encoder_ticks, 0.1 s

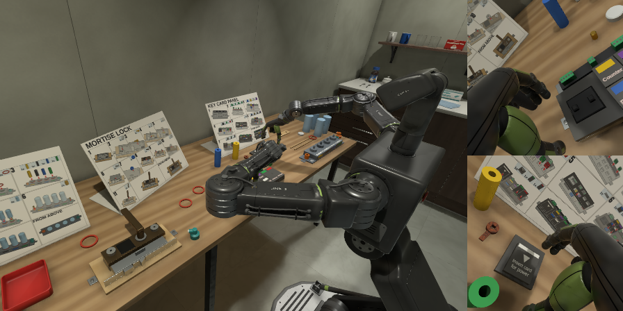R joints 107 42 -119 81 81 -45 44, 628 -257 116, -2 1 -100, 100 5 -2, 81, tips 14 -1 124, 23 95 126, 6 95 125, -10 40 66, -21 39 59. L joints 88 45 -91 125 50 -82 83, 457 128 105, 0 -1 -100, -100 0 0, 60, tips 15 -9 124, 23 -85 125, 6 -84 125, -10 -40 66, -21 -40 59. Torso joints 362. Base. Camera -62 779 703, 59 -64 -50, -71 -70 7
3269,2531,690,2974,2970,1531,2547,81,14,-1,124,23,95,126,6,95,125,-10,40,66,-21,39,59,3044,2561,1011,3465,2619,1115,2988,60,15,-9,124,23,-85,125,6,-84,125,-10,-40,66,-21,-40,59,362,0,0,2048

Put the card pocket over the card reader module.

3207,2466,715,2847,3002,1560,2481,81,15,-1,124,23,95,126,6,95,125,-10,40,66,-21,39,59,3044,2575,1013,3469,2622,1119,2978,60,15,-9,124,23,-84,125,6,-84,125,-10,-40,66,-21,-40,59,362,0,0,2048
